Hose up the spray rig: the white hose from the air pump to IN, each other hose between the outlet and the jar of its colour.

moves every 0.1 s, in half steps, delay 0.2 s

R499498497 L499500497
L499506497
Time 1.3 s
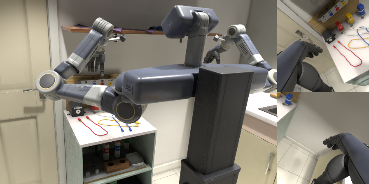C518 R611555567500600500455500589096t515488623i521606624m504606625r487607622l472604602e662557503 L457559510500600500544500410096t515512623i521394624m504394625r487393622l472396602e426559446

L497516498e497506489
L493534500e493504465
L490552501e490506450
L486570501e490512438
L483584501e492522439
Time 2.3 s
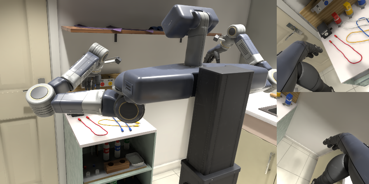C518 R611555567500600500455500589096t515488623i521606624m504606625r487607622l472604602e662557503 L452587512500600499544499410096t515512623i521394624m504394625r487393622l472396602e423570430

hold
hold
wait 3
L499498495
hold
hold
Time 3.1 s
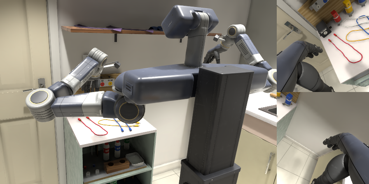C518 R611555567500600500455500589096t515488623i521606624m504606625r487607622l472604602e662557503 L451589512500600500544500410096t515512623i521394624m504394625r487393622l472396602e423572429

hold
B501499499
B506495496
R501500498 B514487489
B524477482
B532469476
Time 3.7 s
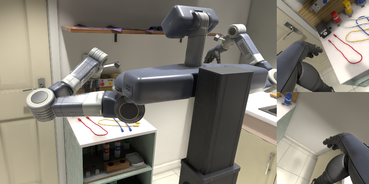C518 R613555568500600500457500590096t515488623i521606624m504606625r487607622l472604602e664557505 L453589516500600500543500410096t515512623i521394624m504394625r487393622l472396602e424572434

B538462471
B541458468
B543457466
B543458466
B541460468
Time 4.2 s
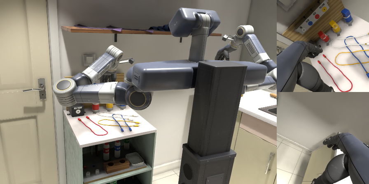C518 R638556590500600500467500594096t515488623i521606624m504606625r487607622l472604602e681557520 L473590556500600499533499406096t515512623i521394624m504394625r487393622l472396602e435572476

B536464472
B530470477
B522478483
B513487490
hold
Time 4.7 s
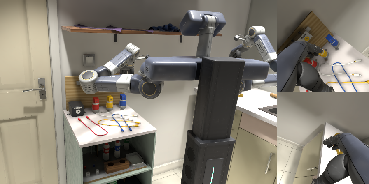C518 R663556606500600500476500597096t515488623i521606624m504606625r487607622l472604602e698557531 L495590588499600499523499403096t515512623i521394624m504394625r487393622l472396602e449572512

hold
hold
hold
L505500506500500500500
hold
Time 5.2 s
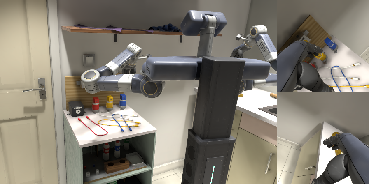C518 R663555605500600500477500597096t515488623i521606624m504606625r487607622l472604602e698557532 L495589588500600500523500403096t515512623i521394624m504394625r487393622l472396602e449572514

hold
hold
hold
hold
R501498498 L501498498
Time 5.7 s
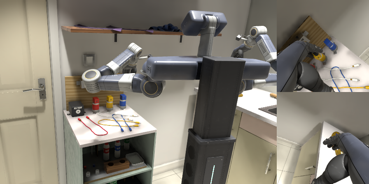C518 R664555606500600500477500597096t515488623i521606624m504606625r487607622l472604602e699557532 L496589589500600500523500403096t515512623i521394624m504394625r487393622l472396602e449572514

R500490500e499490502 L500490500e499490502
R499476497e499476502 L501476498e500478500
R499462496e499464502 L499462496e500464500
R499452496e499456504 L499452496e501458504
R499452497e499456504 L499454497e501458504
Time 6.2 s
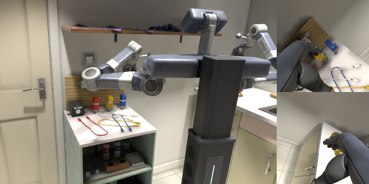C518 R664550606500600500477500597096t515488623i521606624m504606625r487607622l472604602e698553532 L496584589500600500523500403096t515512623i521394624m504394625r487393622l472396602e449567514

R499458497e499460504 L500458500e501460503
R501462498e499462502 L500462500e499462502
R501464498e499464502 L501464498e500466500
R499462497e499462502 L499462496e500464500
R499464497e499464502 L499464496e500466500
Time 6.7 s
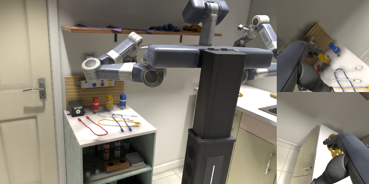C518 R664539606500600500477500597096t515488623i521606624m504606625r487607622l472604602e698541533 L496573589500600500523500403096t515512623i521394624m504394625r487393622l472396602e450556515

R499466497e500466500 L499468497e500468500
R499466496e500468500 L499468497e500468500
R499466496e499468502 L499466497e502468501
R501466498e499468502 L499466497e502468501
R501466498e499468502 L501466498e501468503
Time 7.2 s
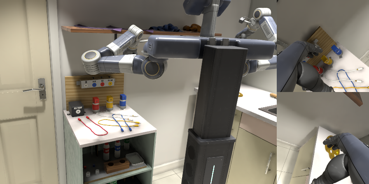C518 R664529606500600500477500597096t515488623i521606624m504606625r487607622l472604602e698532532 L496564589500600500523500403096t515512623i521394624m504394625r487393622l472396602e450547515

R499470497e499470502 L501468498e502470501
R499478497e503474499 L501478498e501474498
R499490497 Le499484496
L499498496
hold
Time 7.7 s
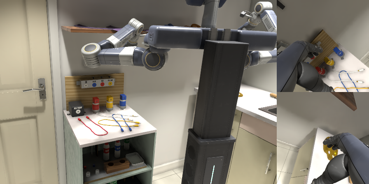C518 R663523606500600500477500597096t515488623i521606624m504606625r487607622l472604602e699525532 L496557589500600500523500403096t515512623i521394624m504394625r487393622l472396602e449539514

hold
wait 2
Li499500500m500508500r500503501
Li497500500m500530494r500525500l501510505
Li495500500m501552474r501555484l504540505
Li495500500m502549454r502557458l507562483
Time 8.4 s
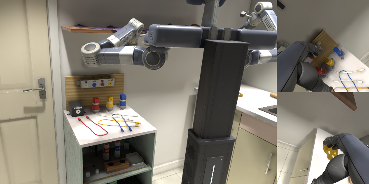C518 R663523606500600500477500597096t515488623i521606624m504606625r487607622l472604602e698525532 L496557589500600500523500403096t515512623i520394624m504400625r487396622l472396602e449539514

Lm502528459r502535448l506550456
Lr501511464l503522457
Lm500501492r501501485l500501478
Ll500499494
L499500497t500498501i500506502m500500499l500499496
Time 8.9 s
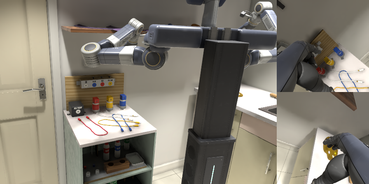C518 R663523606500600500477500597096t515488623i521606624m504606625r487607622l472604602e698525532 L496557589500600500523500403072t515512623i515395624m506456576r490460568l479462565e449539514

L495508496501494498500t500490501i500516500
L487518496503488497500t500488501i500516498
L473534493506478495500t500487501i500511494
R499498496 L461550492506466494500i501512483
L451566489508454494500i501511486
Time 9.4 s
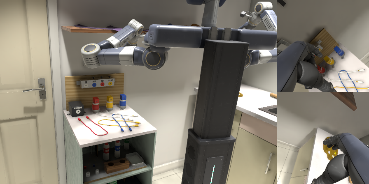C518 R664523606500600500477500597096t515488623i521606624m504606625r487607622l472604602e698525532 L494560589502600501529501404054t515503624i515412623m506456574r490460567l478461560e449543511

L445578489509448492500t500499497i501509491e504552459
L443584488511446491500t500495493i501509498e509558457
L441584488513444492500t500490485i501512500e513560458
L443582486513444492500t501490484i501506500e518562462
L443580486515446492500t501491489i501504500e524564464
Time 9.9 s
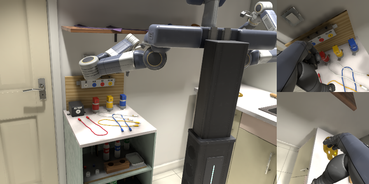C518 R664523606500600500477500597096t515488623i521606624m504606625r487607622l472604602e698525532 L480581587507599512569504428034t516492621i517429608m506456574r490460567l478461560e451558500

L443580486517446493500t501491495e530566463
L443582488518446491500t501490498e536564467
L445582489519446493500t500495500i500502499r500500499e538562472
L445582487518446495500t500496499i501508497m500500498r500500498l500500498e542560480
L445582487516446497500t500497500i499500500m500501500r499500500l501500500e542556492
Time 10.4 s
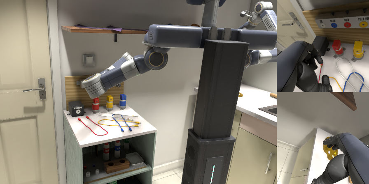C518 R663523606500600500477500597096t515488623i521606624m504606625r487607622l472604602e698525532 L464603585505595530596504472015t517476606i518435608m506456574r490460567l478461560e460576490

L445582489513446498500t501496500m500500501r500500501e537548508
L444582491508444496500t500499500i499496501r500500501l500500501e532542525
L446582491502444494500t500498500i500499500e529534541
L446582491498444493500t500499500e522526549
L446582491499446491500e516516555
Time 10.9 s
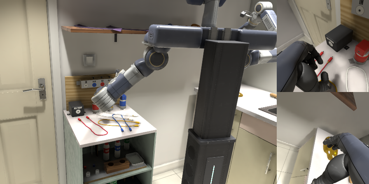C518 R664523606500600500477500597096t515488623i521606624m504606625r487607622l472604602e698525532 L448626583489591539597501524010t517471606i518436608m506456574r490460566l479461560e470589493

L454574494499454491500
L463564492498462493500
L475548494499474496500
L487530496501486498500
L495512496
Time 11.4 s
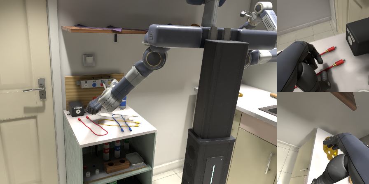C518 R663523606500600500477500597096t515488623i521606624m504606625r487607622l472604602e698525532 L436647581481593531578495563009t517470606i518436608m506456575r490460566l478461560e474592506

L499502497
hold
hold
L492504506
L483512514
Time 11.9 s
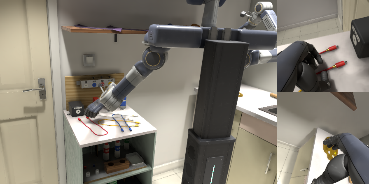C518 R664523606500600500477500597096t515488623i521606624m504606625r487607622l472604602e699525532 L434650581480593530575495566009t517470606i518436608m506456575r490460566l478461560e474592506

L474518521500502500500
L469522526499502497500
L475522519
L484520512500502500500
L492518504
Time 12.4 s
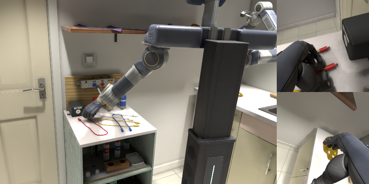C518 R663523606500600500477500597096t515488623i521606624m504606625r487607622l472604602e698525532 L428655587481594530576495565009t517470606i518436608m506456575r490460566l478461560e473589514

L499514497e498496508
L501512496
L501508498
hold
hold
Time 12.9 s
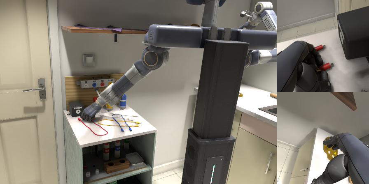C518 R664523606500600500477500597096t515488623i521606624m504606625r487607622l472604602e699525532 L427659587481594530576495565009t517470606i518436607m506456575r490460566l478461560e473589516

L501500498t500495500i500504501
L501498498
Li500505500
Li501505500
Lt500499500i501505500
Lt500501499i500502499m500500499r500500499
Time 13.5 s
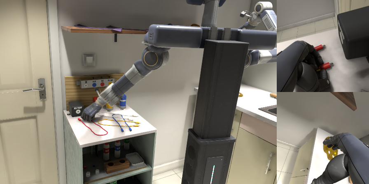C518 R663523606500600500477500597096t515488623i521606624m504606625r487607622l472604602e698525532 L427658587481594530576495564003t517466606i518440608m506456575r490460566l478461560e473589516

Lt501495496i501505496m500500497r500500497l501500498
Lt502490494i502509494
Lt502490494i502509494m500500497r500500497l501500497
Lt501489495i502511495m500500497r500500497
L501496498t500491497i501509496m500500497r500500497l501500497
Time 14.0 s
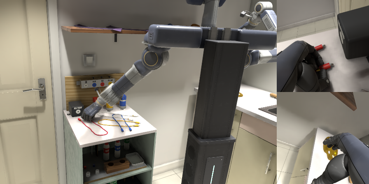C518 R663523606500600500477500597096t515488623i521606624m504606625r487607622l472604602e699525532 L427659587481594530576495564000t518465605i519443607m506456572r490460564l479461558e473589516

L501488496t500496499i500505499m500500497r500500497
L502478494m500500497r500500497l500500498
L509460490503502499500m500500497r500499497l500500498
L519444487505504497500i500505497m500500497l500500498
L535436490509508492500t501495498m500500497r500499498l500499498e493504456
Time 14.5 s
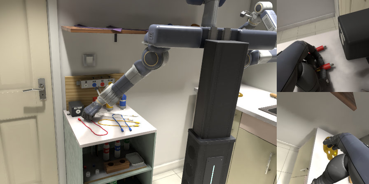C518 R664523606500600500477500597096t515488623i521606624m504606625r487607622l472604602e699525532 L428655587481594530576494564001t518465606i519443608m506456567r490460559l479461554e472589513

L547432496512512487500t501493497i501507496m500499498e495504456
L555438513515518480500t501492496m500499498r499499499l500499499e496500472
L557450531512522475500t501491495i502509495l500499499e494496492
L542470545508522475500t501490495r499499499e490488518
L525488552505518478500i502510494r500498499l500499499e489482536
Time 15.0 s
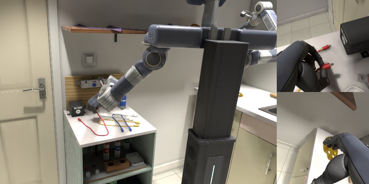C518 R664523606500600500477500597096t515488623i521606624m504606625r487607622l472604602e698525532 L440638588497591541582478554001t518465606i519443608m506455563r490459557l478460552e471590504

L508504549500512485500t502489495
L494512538500506494500t502491496i501509495
L493514523t501495498i500505497
L493510510t501496498
L497504503
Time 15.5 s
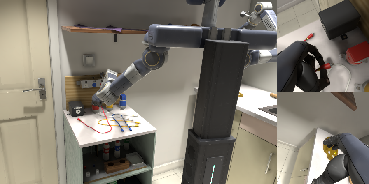C518 R663523606500600500477500597096t515488623i521606624m504606625r487607622l472604602e699525532 L445637601515590542584466543001t518465606i519443608m506455562r490457556l478458551e469586513

hold
L499500497
hold
hold
hold
L496498507499498497500t501493496i501507496
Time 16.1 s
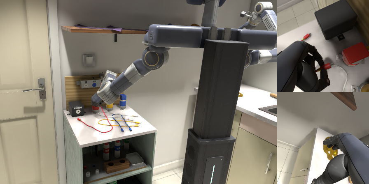C518 R664523606500600500477500597096t515488623i521606624m504606625r487607622l472604602e699525532 L444639602514589542584466543001t518466606i519443608m506455562r490457556l478458551e469586513

L490498518497498497500t501492496
L486496525497498497500t501491496i501508496
L486496525497498497500
L489498522
L491498514
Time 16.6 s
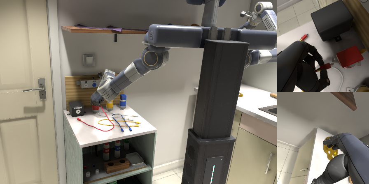C518 R663523606500600500477500597096t515488623i521606624m504606625r487607622l472604602e699525532 L442638607516590540582465545001t518465606i519443608m506455562r490457556l478458551e469582520

L494498513
L495496515t502490496i502510495
L494498519t503489495i502511494
L495498523t503487493i502513492
L496496526t504485492i501515490
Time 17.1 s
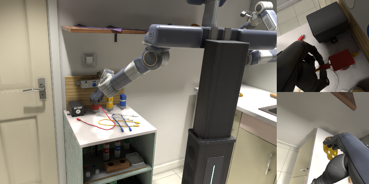C518 R664523605500600500477500597096t515488623i521606624m504606625r487607622l472604602e698525532 L440638609516590540581465546000t516464606i520443608m506455562r490457556l478458551e469580525

L495496522t505484491i503517489
L497498516t505483490i504518488
Lt504483490
hold
hold
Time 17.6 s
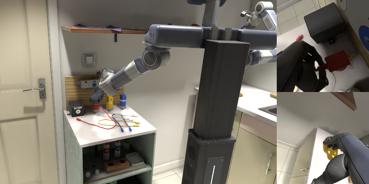C518 R664523605500600500477500597096t515488623i521606624m504606625r487607622l472604602e698525532 L440638611516590540581465547000t516464605i518443608m506455562r490457556l478458551e469579527

L499498508t504485492i503516490
L501498503t502494497i502507496
L503498499t500501500i499500500e494498494
L503498497t499502500i499498500
L503498497t500504501i499498500
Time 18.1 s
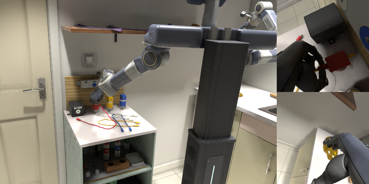C518 R664523606500600500477500597096t515488623i521606624m504606625r487607622l472604602e698525532 L440638611516590540582465546001t515464605i519442608m506455562r490457556l478458551e469580526

L504500493t500504501i500497500
L503496490t501504501i499496500m500501504r500502504l500501503
L502490488t502502500i500496499m500501506
L502482480t502501500m500500507r500502507l501502506
L506478466i500499500m500500506l501501504
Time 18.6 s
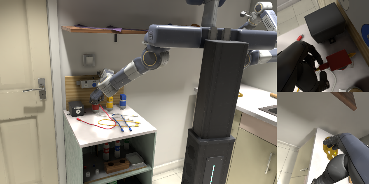C518 R664523606500600500477500597096t515488623i521606624m504606625r487607622l472604602e699525532 L440637610516590540582465546008t516470606i518436608m506456566r490459559l478459553e468580524

L512478449499498502500i500501501m500500505r500500504l500500503
L514482435501494504500m500500504r500500502l500500502e499522443
L505490426504486508500m500500502r500500502e505526437
L493502422504476514500e513530439
L475514427500466519500l501500501
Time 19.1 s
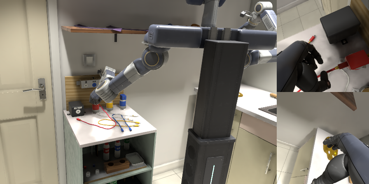C518 R664523606500600500477500597096t515488623i521606624m504606625r487607622l472604602e699525532 L442632596510590542580467550009t517470606i518436608m506456574r490459565l478461558e468585510

L455522436495458522500
L443534446488456519500
L442546452483460515500
L451552462482468511500e498492533
L465552470485476508500e497490535
